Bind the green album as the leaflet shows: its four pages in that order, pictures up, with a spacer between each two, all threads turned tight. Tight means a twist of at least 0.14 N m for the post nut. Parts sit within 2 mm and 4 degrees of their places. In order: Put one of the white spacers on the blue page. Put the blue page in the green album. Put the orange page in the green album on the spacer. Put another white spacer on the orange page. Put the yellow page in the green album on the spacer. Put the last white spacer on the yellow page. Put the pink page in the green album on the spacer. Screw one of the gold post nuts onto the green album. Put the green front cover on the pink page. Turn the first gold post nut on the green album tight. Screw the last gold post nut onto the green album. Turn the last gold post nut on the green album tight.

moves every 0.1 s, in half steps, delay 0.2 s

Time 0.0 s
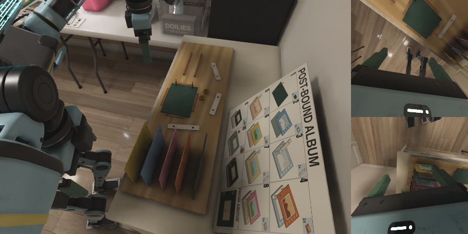C554 R449598292500600501492499600110e448559216 L475597387501600499508499400110e431558449

hold
B500500495
B500500481
B500500464
B500500449
B500500439
B500500437
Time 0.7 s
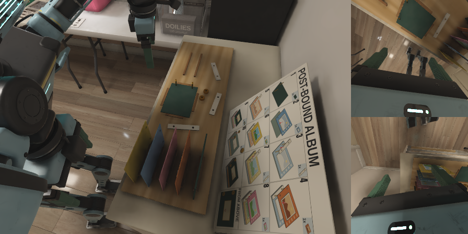C554 R446598286500600501499499600110e442559211 L479597379501600499501499400110e437558445

B500500440
B500500447
B500500461
B500500479
hold
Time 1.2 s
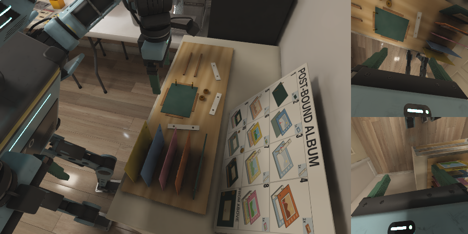C554 R435598270500600501521499598110e414559197 L488597353500600499479499402110e461558427

hold
hold
hold
hold
E508500
E532500
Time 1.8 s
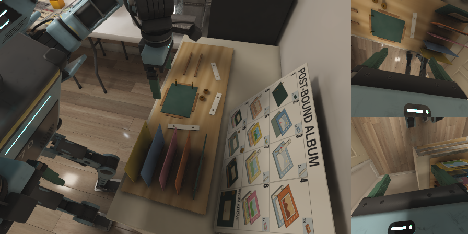C554 R434598268500600501523499597110e409559196 L488597350500600499477499403110e465558423

E565500
E597500
E614500
E613500
E592500
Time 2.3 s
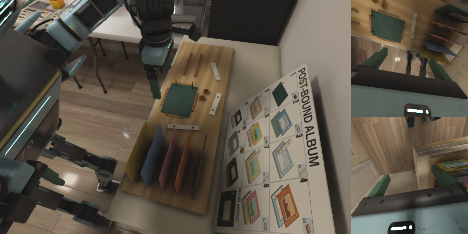C554 R434598268500600501523499597110e409559196 L488597350500600499477499403110e465558423

E558500
hold
hold
hold
hold
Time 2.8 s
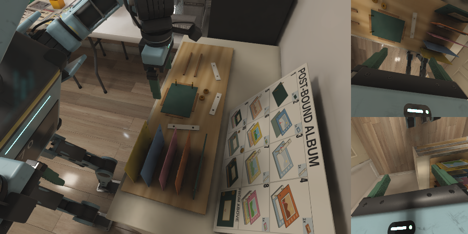C554 R434598268500600501523499597110e409559196 L488597350500600499477499403110e465558423

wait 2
R509504504509508504494 L505514498500498500493
R517508510518516509487 L512532494500498500476
R523510513523522513500 L521558492500496500500
R524510514524524514493 L528574489500494500473
R524510514525526512500 L532586489502492501500e519532487
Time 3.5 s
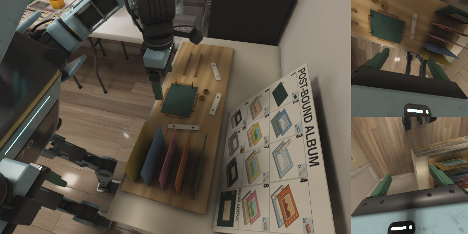C554 R436599269497600507528494596097e409561195 L489601350500600499478499402095e466559423

R524508514527526513493 L533592487502492501477e519530483
R526508515527524513500 L534592485500494500500
R526508515527524513493 L535592488500494500483
R528508516525526512500 L529588490500494500500
R529508514525526512493 L522582491500494500500
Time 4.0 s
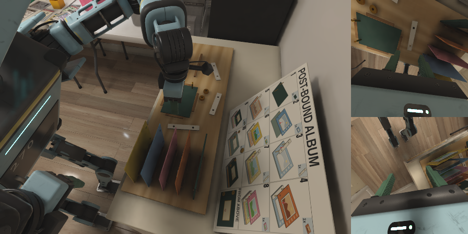C554 R442601273488594532552478583083e409569192 L498624347500600500484500401049e471568419

R527508513527524513500e490524489 L514560493
R527508513527524513493e489520490 L505540498
R529506514527526513500 L500520500499500497500
R528506516527526513493
R529506514525524512500
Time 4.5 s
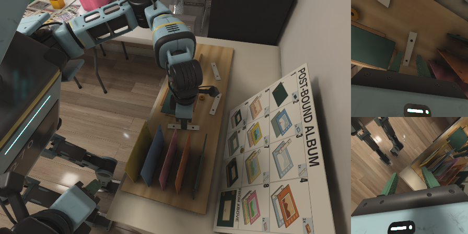C554 R450603277487582556572469562062e407575189 L503642345499600500488500401037e475577416

R530506512525524512493
R530506512527526513500
R530506512527526513494
R530508512524524514500
R530510512524524514494
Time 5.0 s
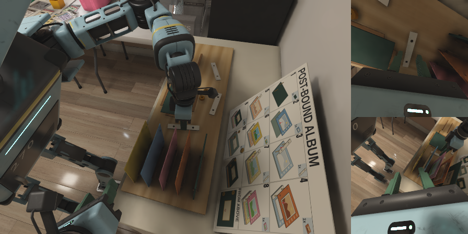C554 R458605281493564577588468535048e405583187 L503643345500600500488500401037e475578416

R528516511527526513500
R525524512527526513497
R522532510525524512500
R519540511525526512500
R517552510525526512500
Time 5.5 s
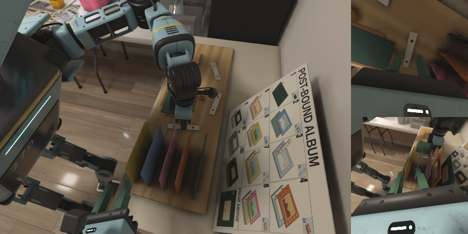C554 R465609285506543590597476506033e403591185 L503643345500600500488500401037e475578416

R513564511527524513500e485548499
R510572511525524512500
R509572513523522513500
R509558518515516510500
R508536520507508503500
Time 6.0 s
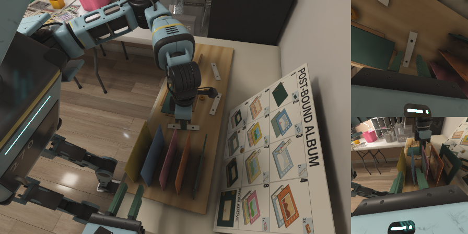C554 R469623288523523595597490479033e399603185 L503643345500600500488500401037e475578416

R505516513
R502506505
hold
hold
hold
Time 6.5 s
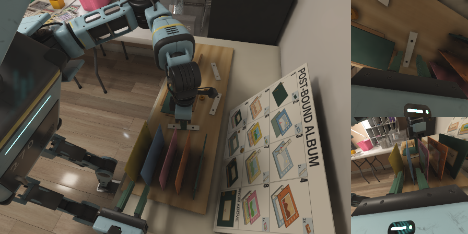C554 R471632291529517594596496471033e400611187 L503643345500600500488500401037e475578416

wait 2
L500510500
L497520501
L496526503e501504498
R501500503500500500495 L498526504
R507502514 L497524501
R514502527 L500518500
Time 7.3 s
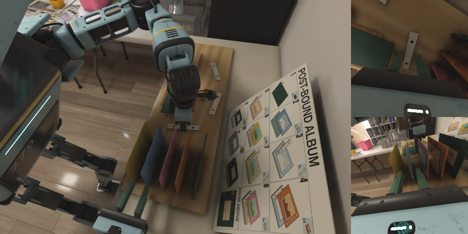C554 R471632291529517594596496471033e400611187 L503647345500600500488500401037e475579416

R516506532 L500512500
R512506530
R507504519
hold
R501500498502500501500
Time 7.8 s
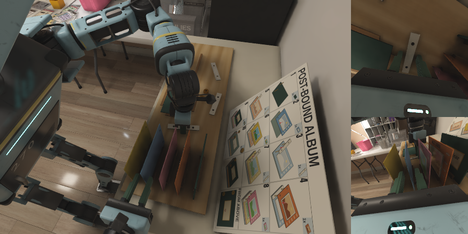C554 R474633298529517594596496471028e406612189 L503651345500600500488500401037e475580416

R501500498502500501490 L500502500500500500464
hold
hold
hold
R500500500500500500482
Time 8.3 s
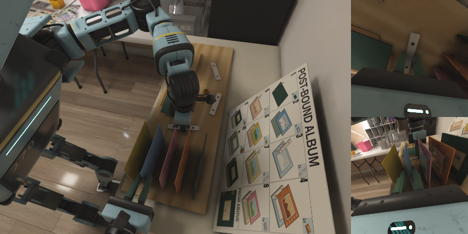C554 R474634298529517594596497471018e406613190 L502651345500600500488500401020e475580416

hold
hold
hold
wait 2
L499498502
L499484502
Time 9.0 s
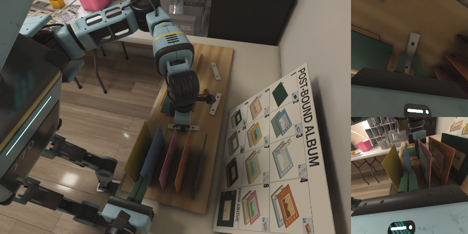C554 R474634298529517594596497471001e406613190 L502651345500600500488500401019e475580416

R499498502 L501464503
R499484502 L502442514
R497466501 L503432535499502502500
R497444501e503456493 L507452568499506502500
R498428504 L509480593500508500500
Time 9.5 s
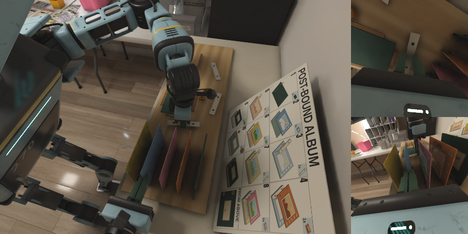C554 R474632299529517594596497471001e406612190 L503644346500600500488500401019e474577418

R505414513501502507500 L510496604500508500500
R509410527501504516500 L511498607502508501500
R515412543502506523500 L512494605502508501500e450506567
R520428552503508530500 L512496605500508500500e448504562
R523448553503508535500 L510496604500506500500
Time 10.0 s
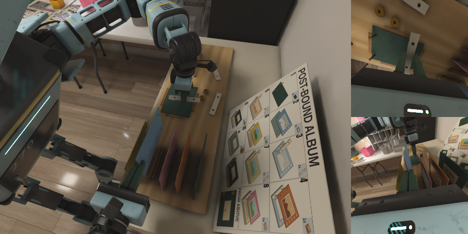C554 R474613301529518594595502470001e410596189 L505637370500600500482500402019e463578436

R524464551503508535500 L510496604502506501500
R522482551503508535500 L512498601502508501500
R521492548503510535500 L510498589500508500500
R523498549502510537500 L507498570
R521502548502508537500 L504498546500502500500
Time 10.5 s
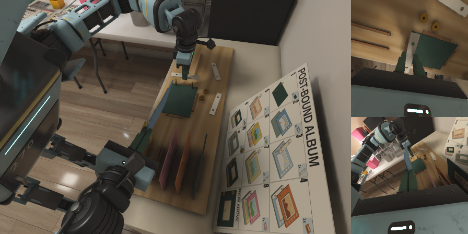C554 R480600316528525592588532464001e423574200 L507636399500600500475500403019e449581450

R521504548505508536500 L503498521
R521504548505510536500 L502500505
R521502548503508535500
R519502549503508535500
R519504549502508537500
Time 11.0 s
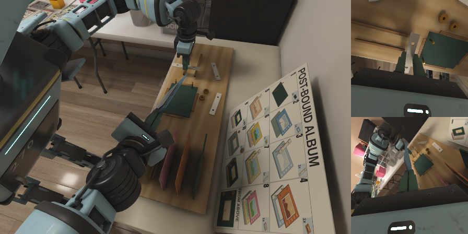C554 R485601329526533591568560459001e433564214 L508635410500600500472500404019e445583454

R520504547503508535500
R521504548503510535500e522476561
R520506547503510535500
R519508549503508535500
R520514547503508535500
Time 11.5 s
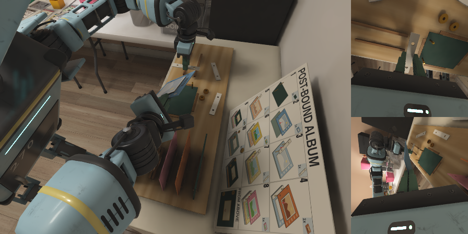C554 R490602342520539590541580456001e439558229 L508635410500600500473500404019e445583454

R520522547503508535500
R519530549502508537500
R515540547503508535500
R513546546504508533500
R512544535503508526500
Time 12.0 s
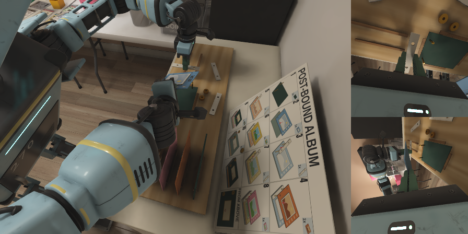C554 R495607355513544589508589455001e445558246 L508635410500600500473500404019e445583454

R507532523501506516500
R504516511501502507500
hold
R500500500500500500500
hold
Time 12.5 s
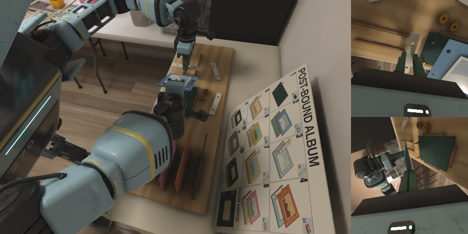C554 R497617364508544589487589457001e449565256 L508635410500600500473500404019e445583454

hold
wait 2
R500510504
R502518510
R503528517
R505530518
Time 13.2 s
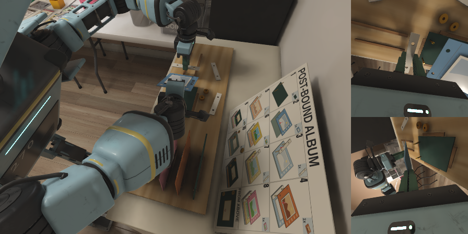C554 R497617364508544589487589457001e449565257 L508635410500600500473500404019e445583454

R504530511
R501524503503500499500
R500516500
R500510500
R500508500
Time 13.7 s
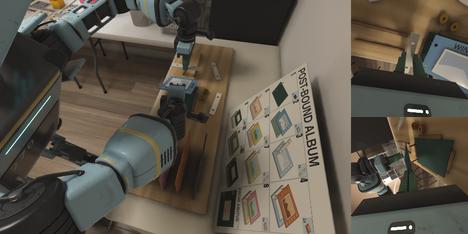C554 R498625368508544590488590457001e451572259 L508635410500600500473500404019e445583454

R500508500
R500508500
R501510498
R501512498
R500510500
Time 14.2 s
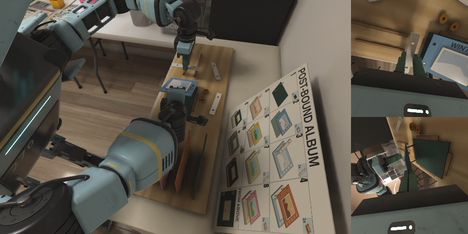C554 R498627368508543590488590458001e452574259 L508635410500600500473500404019e445583454

R499510502499500502500
R500512500497500501500
R500512500
R500512500497500501500
hold
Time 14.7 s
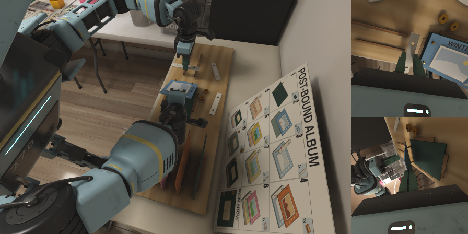C554 R498630368508544589487590457001e452576259 L508635410500600500473500404019e445583454

R500502500
hold
hold
R500500500500500500510
R500500500500500500508
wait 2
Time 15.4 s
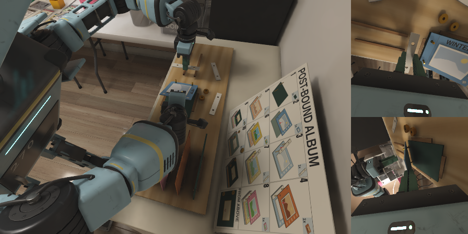C554 R498632368508545589487589456004e452577260 L508635410500600500473500404019e445583454

R499500502497500501518
R501498503492500503500
R501498503489500504500
Re500494509
R500502500e503514493
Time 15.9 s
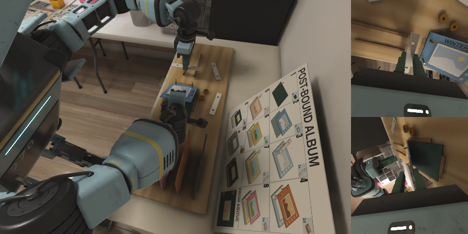C554 R498632368508547588486588454027e452575262 L508635410500600500473500404019e445583454

Re502518486
Re504522487
R500502500e504524487
Re503522488 Le499504502
R498502499498500499519e503520488 Le499502502
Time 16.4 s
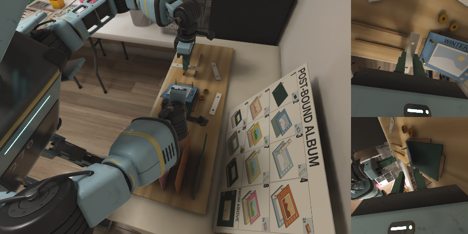C554 R498632368507549587485586452027e452577261 L508635410500600500473500404019e445583454

R500502500495500502500e501510498
R502508501489500504536e500496513
R502508505487500505500 Le501494498
R502510505487500505500
R500506504489500504500
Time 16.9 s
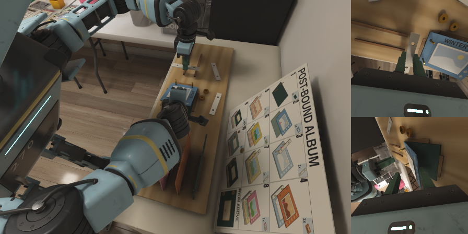C554 R498632368507553585485584449057e453580260 L508635410500600500473500404019e445583454

Re503506504
R500502500e503522490 Le500500500
Re503526488
R500502500500500500518e503524490
R500506504495500502500e503514508
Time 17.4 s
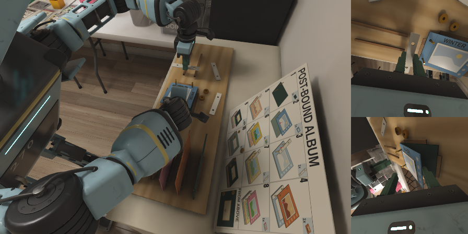C554 R498634369505559581483580443064e453579263 L508635410500600500473500404019e445583454

R503510508489500504500e500504522
R503506508e500502518
R501504503496500500500e500516500
Re503524495
R501500498e502526492
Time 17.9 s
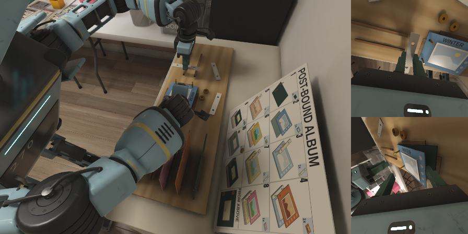C554 R498635370504563578482577439082e453583265 L508635410500600500473500404019e445583454

R500502500500500500518e500526491
R502506505495500502500e500520509
R504512511489502504500e498506523
R500516504
R496516494497500501500
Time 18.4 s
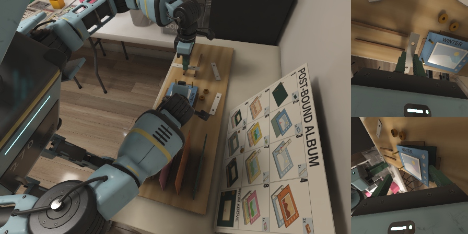C554 R499636370504565576482575437100e453589265 L508635410500600500473500404019e445583454

R494512484
R493502481500500500494
R494486484
R495470487500500500479
R494446480501498498500
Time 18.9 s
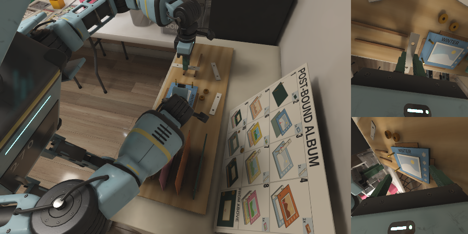C554 R498639369504567574480573434100e453589264 L508635410500600500473500404019e445583454

R490428464501496494487
R483426443501494485500
R477434427500492476488
R476442420502490472500
R475444417501488470490
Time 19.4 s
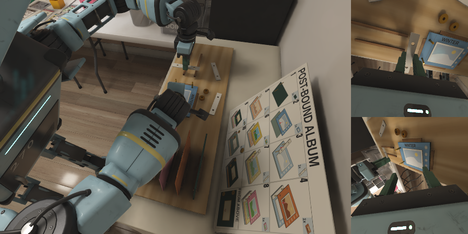C554 R496624360506567574486574434067e452579253 L508635410500600500473500404019e445583454

R475448417501486470500
R478450416501486470493
R482458418502486468500
R485466420500486467496
R490478424500488467500
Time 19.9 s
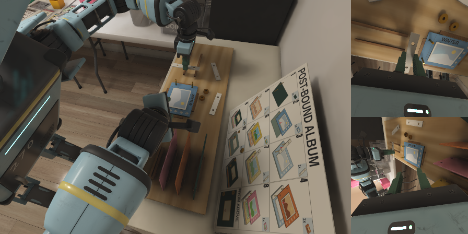C554 R490609337517562577514576436038e443571227 L508635410500600500473500404019e445583454

R495484427502488468500
R498490430502486468500
R500496431500486467500
R502502435500486467500
R504504436503486466500
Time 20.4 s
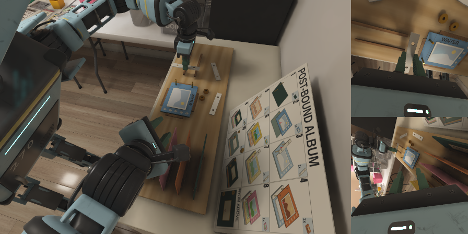C554 R488603317526553581545567441034e431576207 L508635410500600500473500404019e445583454

R505506438503486466500
R506506436503486466500
R505506438503486466500
R505506438501486465500
R504510440501486465500
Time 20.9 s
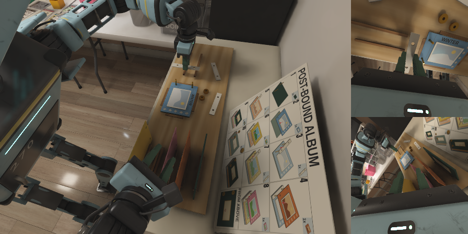C554 R490604299531541586571550450034e420591195 L508635410500600500473500404019e445583454

R504514444503486466500
R504526451503486466500
R503538461501488465500
R504560478500488467500e482556505
R503578493502488468500e489562513
